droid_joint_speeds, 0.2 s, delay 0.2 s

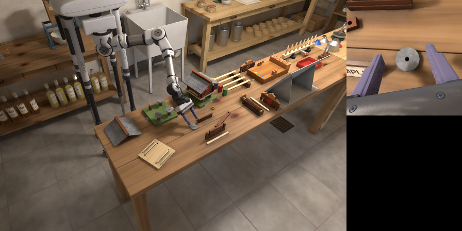R joints -63 103 122 93 132 32 -80, 878 261 880, 68 19 -71, 27 -96 0, 60. Torso joints 680. Base. Camera 1656 -376 1873, -61 39 -69, 54 84 0

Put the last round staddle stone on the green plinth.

[0.05, -0.19, 0.03, -0.16, 0.12, -0.06, 0.04, 0.45, 0.000, 0.000, 0.000, 0.00]
